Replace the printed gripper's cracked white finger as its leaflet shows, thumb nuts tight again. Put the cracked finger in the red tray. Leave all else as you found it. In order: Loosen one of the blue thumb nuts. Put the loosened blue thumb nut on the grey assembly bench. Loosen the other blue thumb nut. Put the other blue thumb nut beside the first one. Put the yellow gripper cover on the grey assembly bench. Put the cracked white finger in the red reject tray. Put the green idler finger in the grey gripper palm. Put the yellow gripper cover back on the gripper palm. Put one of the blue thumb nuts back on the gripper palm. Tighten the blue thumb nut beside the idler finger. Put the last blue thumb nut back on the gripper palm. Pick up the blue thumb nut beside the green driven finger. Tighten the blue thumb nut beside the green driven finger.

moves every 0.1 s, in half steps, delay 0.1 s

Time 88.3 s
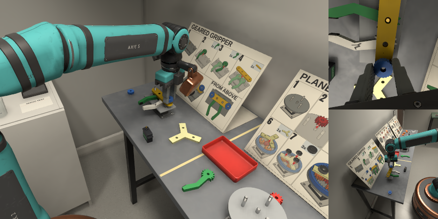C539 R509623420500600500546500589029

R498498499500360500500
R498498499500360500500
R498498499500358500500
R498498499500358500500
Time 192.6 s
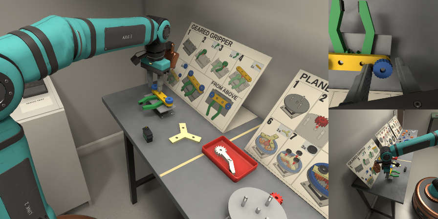C539 R496624441500600500413500549040

R499498497500354500500
R499496497500354500500
R501496498500354500500
R501496498500354500500
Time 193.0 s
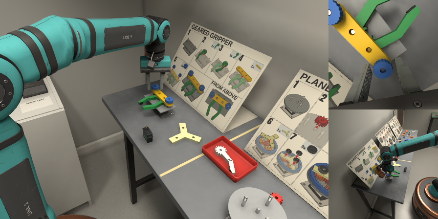C539 R496624441500600500402500479040

R501498498500354500500
R499498497500354500500
R498498499500352500500
R498498499500352500500
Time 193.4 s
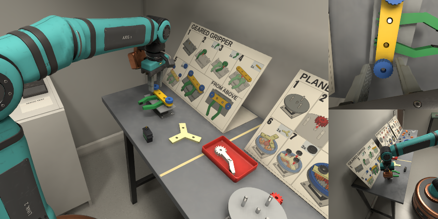C539 R496624441500600500449500414040

R498498499500354500500
R499498497500354500500
R499498497500354500500
R499498497500370500500
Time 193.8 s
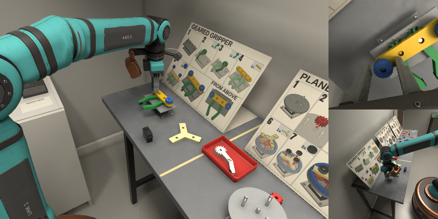C539 R496624441500600501538500408040

R499498497500414500500
R499498497498456499500
hold
hold
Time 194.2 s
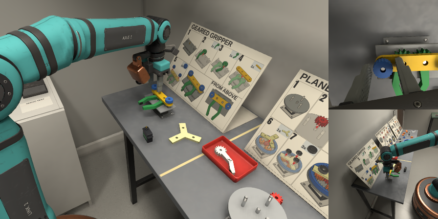C539 R496624441500600500570500429040

R500496500500500500500
R498496499500500500484
hold
R499498497
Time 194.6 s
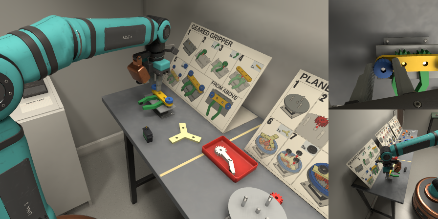C539 R496624441500600500570500429029

hold
R499498497500504500494
R499498497500538500500
R499498497500582500500
R499498497500620500500
R499498497500638500500
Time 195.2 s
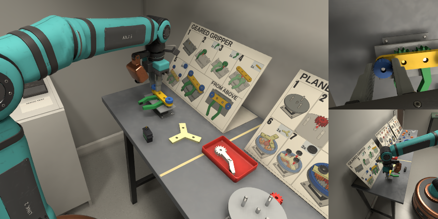C539 R496624441500600500557500418029

R498498499500644500500
R498498499500646500500
R498498499500646500500
R499498497500646500500
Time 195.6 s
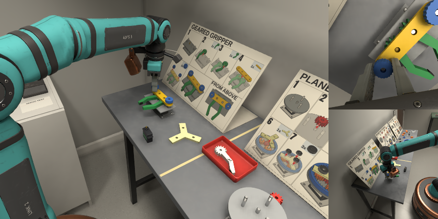C539 R496624441500600500472500404029

R499498497500646500500
R499498497500646500500
R499498497500646500500
R498498499500646500500
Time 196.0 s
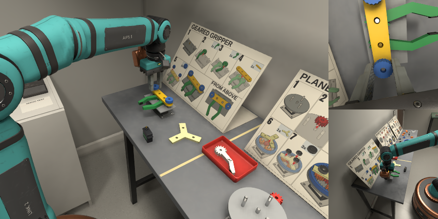C539 R496624441500600500416500446029

R498498499500646500500
R498498499500648500500
R498498499500648500500
R499498497500646500500
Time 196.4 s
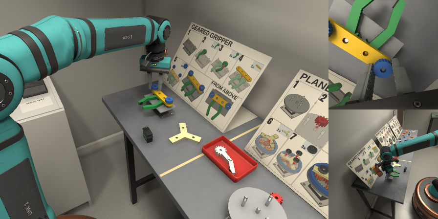C539 R496624441500600500406500535029

R499498497500646500500
R499498497500646500500
R499498497500646500500
R499498497500646500500
